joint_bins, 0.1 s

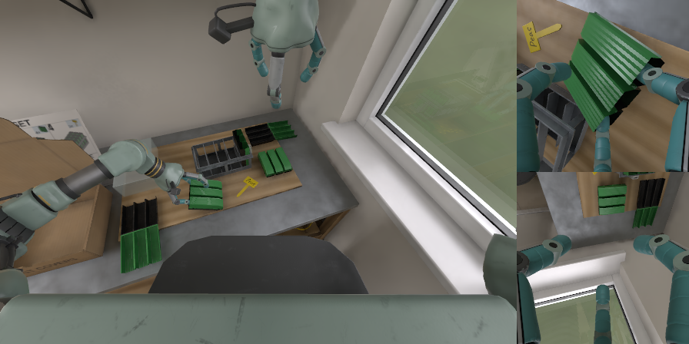R joints 129 18 -95 103 148 -112 135, 444 -40 489, 28 -8 -96, 93 -24 29, 75, tips 0 -46 147, 39 22 147, -39 23 147. L joints 42 56 -57 105 106 -78 36, 445 230 87, 6 -48 -87, -92 32 -24, 75, tips 0 46 147, 40 -23 147, -39 -23 147. Torso joints 472. Base. Head 0 54. Camera 98 3 678, 58 0 -81, 0 -100 0

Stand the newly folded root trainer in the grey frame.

128 128 128 128 128 128 128 135 128 128 128 128 128 128 128 128 128 139 120 121 133 127 118 149 135 128 128 128 128 128 128 128 128 128 128 128 128 128 128 128
